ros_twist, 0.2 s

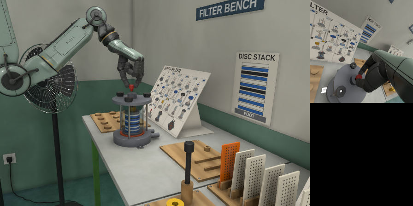R 455 212 220, 0 -1 -100, 100 -1 0, 5, tips 19 39 148, 22 71 150, 8 54 76, -14 51 67. Base. Camera 657 -651 353, -13 97 -23, 99 13 1

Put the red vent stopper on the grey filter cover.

twist: {linear: {x: 0.005, y: 0.000, z: -0.021}, angular: {x: 0.00, y: 0.00, z: 0.00}}
gripper: {position: 0.000}
thumb: {thumb_x: 0.000, thumb_y: 0.000, thumb_z: 0.000}
index: {index_x: 0.000, index_y: 0.000, index_z: 0.000}
middle: {middle_x: 0.000, middle_y: 0.000, middle_z: 0.000}
ring: {ring_x: 0.000, ring_y: 0.000, ring_z: 0.000}
cmd_vel: {linear: {x: 0.000, y: 0.000}, angular: {z: 0.00}}
